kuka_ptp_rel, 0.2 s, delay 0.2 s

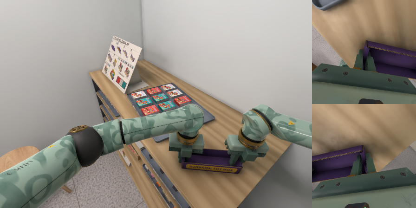R joints 85 46 -92 97 -129 95 22, 499 -242 23, 1 1 -100, 2 -100 -1, 14. L joints 76 -1 -79 70 102 -113 106, 492 -51 19, 0 0 -100, 2 -100 0, 8. Torso joints 312. Base. Head 7 36. Camera 162 10 513, 80 10 -59, 12 -99 0

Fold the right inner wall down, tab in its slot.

R: PTP_REL {A1 0.00, A2 0.52, A3 -0.02, A4 -0.07, A5 0.14, A6 -0.13, A7 -0.53}
R: GRIP(12.4)
L: PTP_REL {A1 -0.02, A2 0.05, A3 0.02, A4 0.02, A5 -0.01, A6 0.02, A7 -0.05}
L: GRIP(7.6)
